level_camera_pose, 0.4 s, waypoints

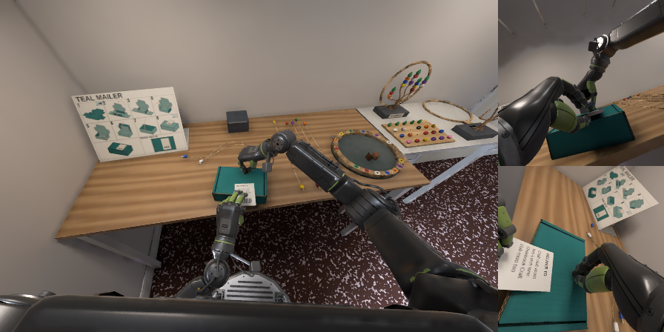R -9 537 425, -8 100 3, -93 -8 36, 0, tips 15 43 124, 23 51 125, 6 50 125, -10 43 56, -22 41 51. L -19 518 279, 32 45 83, 10 86 -50, 19, tips 15 -30 125, 23 -64 125, 7 -64 125, -10 -40 66, -21 -39 59. Base. Head 2 50. Camera 1418, 0 77 64, 100 0 0
R498634356492600503407492536000t500500500i500500500m500500500r500500500l500500500 L495629320532545583510586450019t500500500i500500500m500500500r500500500l500500500 B500500500 E500500

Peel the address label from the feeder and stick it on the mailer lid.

R498635356492600503407491537000t501508497i499495498m499496498l500500501 L495629320532545583510586450004t500490500i500507500m500508500r500499499
